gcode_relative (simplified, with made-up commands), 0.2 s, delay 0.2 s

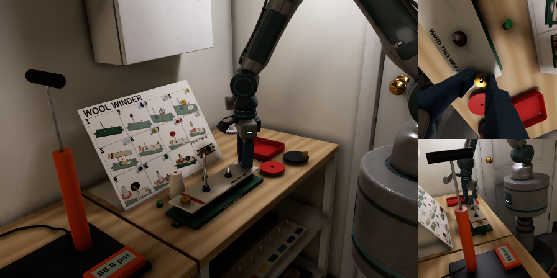R 481 128 63, 10 -7 -99, 78 -61 12, 24. Base. Camera -130 870 517, 66 -65 -37, -71 -70 -6

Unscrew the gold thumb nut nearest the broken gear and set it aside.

G91 G1 X0.3 Y3.9 Z0.0 A-0.2 B-0.5 C21.4 S8.9
